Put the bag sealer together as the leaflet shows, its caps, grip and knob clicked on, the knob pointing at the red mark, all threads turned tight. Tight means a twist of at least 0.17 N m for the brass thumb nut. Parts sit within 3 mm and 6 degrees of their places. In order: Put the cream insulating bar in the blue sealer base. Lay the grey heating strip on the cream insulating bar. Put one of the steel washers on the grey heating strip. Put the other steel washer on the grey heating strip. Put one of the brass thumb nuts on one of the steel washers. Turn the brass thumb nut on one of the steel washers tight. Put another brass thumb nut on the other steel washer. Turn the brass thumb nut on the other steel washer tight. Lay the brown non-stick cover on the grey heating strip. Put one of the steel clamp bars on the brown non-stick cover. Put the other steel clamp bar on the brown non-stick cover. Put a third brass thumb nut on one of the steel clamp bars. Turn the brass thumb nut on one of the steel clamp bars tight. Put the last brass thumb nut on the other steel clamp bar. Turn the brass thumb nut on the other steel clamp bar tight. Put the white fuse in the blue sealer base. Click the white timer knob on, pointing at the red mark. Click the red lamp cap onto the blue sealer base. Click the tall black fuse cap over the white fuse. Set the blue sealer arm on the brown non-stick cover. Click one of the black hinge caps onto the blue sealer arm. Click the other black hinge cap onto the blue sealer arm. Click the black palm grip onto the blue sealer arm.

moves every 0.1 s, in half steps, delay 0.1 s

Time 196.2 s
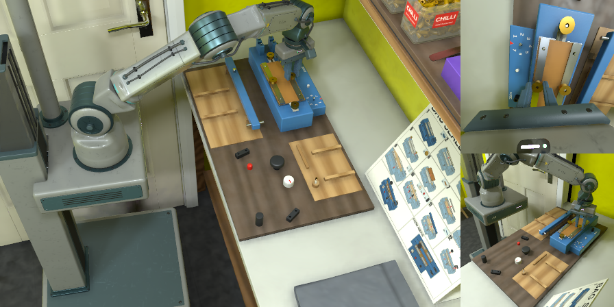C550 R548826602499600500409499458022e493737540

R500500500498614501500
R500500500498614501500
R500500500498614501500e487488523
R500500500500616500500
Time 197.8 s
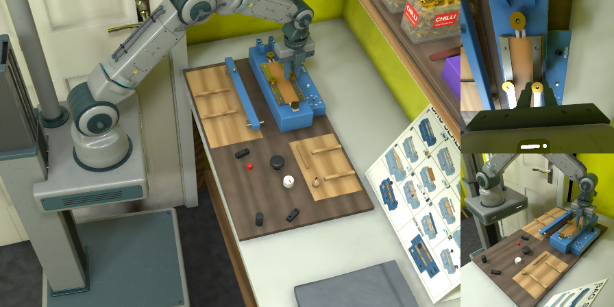C550 R548826602499600500596501527022e480728562

R500500500498616501500
R500500500500616500500
R500500500500604500500
R500500500500582500500e492502515
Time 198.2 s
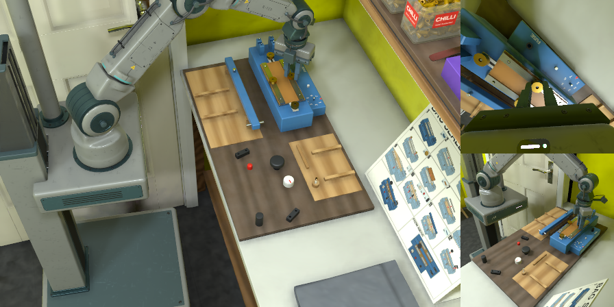C550 R548826602499600500585501447022e476729568

R500500500500554500500
R500500500498526501500
hold
R500500500500500500500
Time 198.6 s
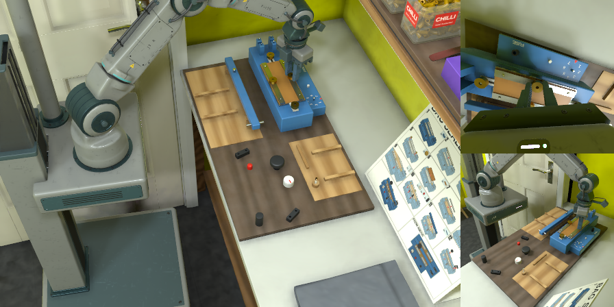C550 R548826602499600500563501422022e475729571

hold
hold
R500500500500500500510
R500500500500500500506
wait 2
